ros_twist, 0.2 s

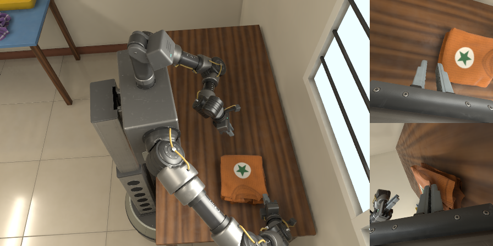R 474 -319 80, 11 88 -47, -6 -47 -88, 3. L 390 -8 182, 42 -16 -89, -22 -97 7, 20. Base. Camera 95 -693 1427, 6 53 -85, 98 -18 -4

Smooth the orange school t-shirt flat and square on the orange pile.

right_twist: {linear: {x: -0.001, y: -0.018, z: 0.005}, angular: {x: 0.00, y: 0.00, z: 0.00}}
right_gripper: {position: 0.004}
left_twist: {linear: {x: 0.000, y: 0.000, z: 0.000}, angular: {x: 0.00, y: 0.00, z: 0.00}}
left_gripper: {position: 0.020}
cmd_vel: {linear: {x: 0.000, y: 0.000}, angular: {z: 0.00}}
